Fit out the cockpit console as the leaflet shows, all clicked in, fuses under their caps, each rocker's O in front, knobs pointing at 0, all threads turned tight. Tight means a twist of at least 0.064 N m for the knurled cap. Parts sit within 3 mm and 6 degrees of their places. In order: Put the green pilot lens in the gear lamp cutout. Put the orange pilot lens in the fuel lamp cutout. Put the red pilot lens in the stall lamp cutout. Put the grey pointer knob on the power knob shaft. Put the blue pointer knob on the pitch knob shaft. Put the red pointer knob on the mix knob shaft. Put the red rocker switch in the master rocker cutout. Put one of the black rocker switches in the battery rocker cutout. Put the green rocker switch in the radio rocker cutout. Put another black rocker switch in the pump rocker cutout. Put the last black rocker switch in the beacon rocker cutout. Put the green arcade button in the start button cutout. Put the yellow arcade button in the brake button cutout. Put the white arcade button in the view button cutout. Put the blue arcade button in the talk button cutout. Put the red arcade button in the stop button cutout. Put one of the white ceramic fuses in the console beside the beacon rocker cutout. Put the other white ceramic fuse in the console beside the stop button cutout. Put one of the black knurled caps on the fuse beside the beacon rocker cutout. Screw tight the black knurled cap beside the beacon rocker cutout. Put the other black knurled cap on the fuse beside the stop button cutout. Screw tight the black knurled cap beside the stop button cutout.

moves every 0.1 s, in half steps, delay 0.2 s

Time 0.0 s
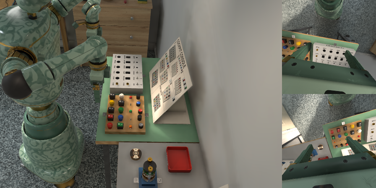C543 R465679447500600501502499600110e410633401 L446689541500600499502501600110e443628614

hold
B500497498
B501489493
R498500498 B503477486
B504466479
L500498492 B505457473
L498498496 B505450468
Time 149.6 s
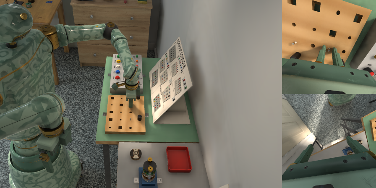C543 R443679369501600501526499597110e378633337 L497740489500600500497500600019e467668552

hold
L498498500500500500497
hold
L500498502500500500497
hold
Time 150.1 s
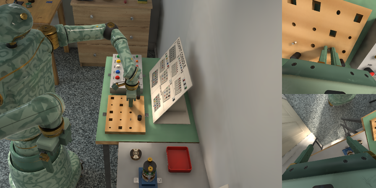C543 R443679369501600501526499597110e378633337 L497740489500600500497500600013e467668552

L500500500500500500497
L498500500
L498500500500500500497
hold
L498486500
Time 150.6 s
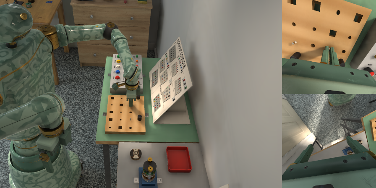C543 R443679369501600501526499597110e378633337 L498740489500600500497500600005e467668552

L498464500500500500507
L498442506
L497428520
L492430544
L488448573
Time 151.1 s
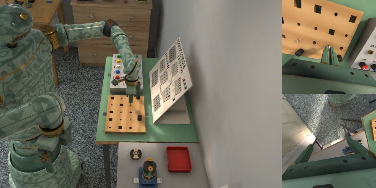C543 R443679369501600501526499597110e378633337 L497732490500600500497500600005e466664553

L483470597
L481486611
L481496609
L483502597
L487508571
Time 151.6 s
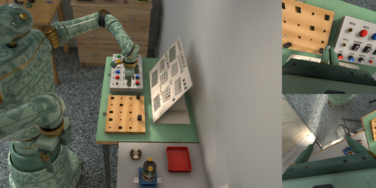C543 R443679369501600501526499597110e378634337 L494722512500600500497500600005e457659571

L492516538
L497516516
L498510504
hold
hold
